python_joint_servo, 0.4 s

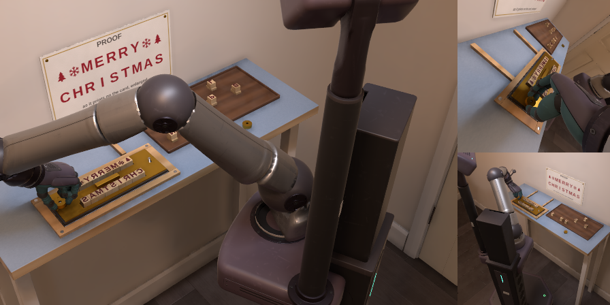R joints -42 43 -18 73 -14 91 135, 517 176 36, 1 0 -100, -28 -96 0, 17, tips 15 29 124, 24 61 125, 6 61 125, -10 43 56, -22 42 51. Torso joints 567. Base. Camera -205 874 1013, 31 -68 -66, -90 -43 2
arm.servo_j([-0.741, 0.753, -0.321, 1.277, -0.247, 1.582, 2.363])
arm.gripper.move(0.017)
arm.move_thumb(0.015, 0.029, 0.124)
arm.move_index(0.024, 0.061, 0.125)
arm.move_middle(0.006, 0.061, 0.125)
arm.move_ring(-0.010, 0.043, 0.056)
arm.move_little(-0.022, 0.042, 0.051)
torso.move(0.567)
base.move(0.000, 0.000, 0.000)

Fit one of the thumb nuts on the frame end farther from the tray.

arm.servo_j([-0.733, 0.772, -0.326, 1.246, -0.219, 1.621, 2.391])
arm.gripper.move(0.004)
arm.move_index(0.023, 0.063, 0.126)
